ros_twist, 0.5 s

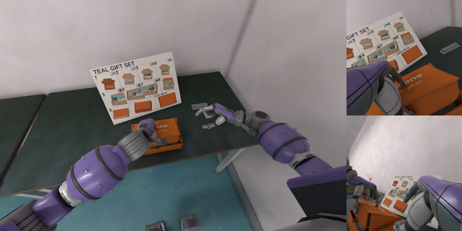R 421 -205 149, 8 80 -59, 71 37 60, 30, tips 15 15 124, 15 79 125, 6 43 74, -10 40 66. L 419 5 102, 10 -21 -97, -99 2 -10, 44, tips 15 -4 124, 15 -81 125, 6 -44 72, -10 -40 64. Base. Head -11 53. Camera 114 -15 639, 58 -12 -80, -20 -98 0

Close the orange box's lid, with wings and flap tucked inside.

right_twist: {linear: {x: -0.001, y: -0.008, z: 0.003}, angular: {x: 0.00, y: 0.00, z: 0.00}}
right_gripper: {position: 0.031}
right_thumb: {thumb_x: 0.000, thumb_y: 0.000, thumb_z: 0.000}
right_index: {index_x: 0.000, index_y: 0.000, index_z: 0.000}
right_middle: {middle_x: 0.000, middle_y: 0.000, middle_z: 0.000}
right_ring: {ring_x: 0.000, ring_y: 0.000, ring_z: 0.000}
left_twist: {linear: {x: -0.008, y: 0.000, z: -0.018}, angular: {x: 0.00, y: -0.18, z: 0.01}}
left_gripper: {position: 0.025}
left_thumb: {thumb_x: 0.001, thumb_y: 0.001, thumb_z: -0.001}
left_index: {index_x: 0.001, index_y: 0.000, index_z: 0.000}
left_middle: {middle_x: 0.000, middle_y: 0.000, middle_z: -0.011}
left_ring: {ring_x: 0.000, ring_y: 0.000, ring_z: -0.008}
cmd_vel: {linear: {x: 0.000, y: 0.000}, angular: {z: 0.000}}
head: {pan: 0.00, tilt: 0.00}
